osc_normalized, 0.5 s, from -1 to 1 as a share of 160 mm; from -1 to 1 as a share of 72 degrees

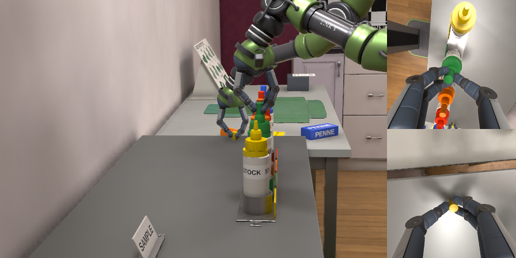R 542 -501 23, -5 0 -100, -100 -1 5, 5, tips 0 -11 145, 12 10 146, -12 11 146. L 445 8 214, -7 -1 -100, 99 10 -7, 1, tips 0 9 144, 12 -13 146, -12 -5 145. Base. Camera 394 1327 483, 15 -96 -23, -99 -14 -3

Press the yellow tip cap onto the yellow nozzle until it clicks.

[0.000, 0.000, 0.000, 0.000, 0.000, 0.000, 1.00, 0.000, 0.000, 0.000, 0.000, 0.000, 0.000, 0.000, 0.000, 0.000, 0.001, 0.004, -0.068, 0.000, 0.000, 0.000, 0.90, 0.000, 0.101, 0.038, 0.000, -0.102, 0.031, 0.000, -0.066, 0.023, 0.000, 0.000, 0.000]
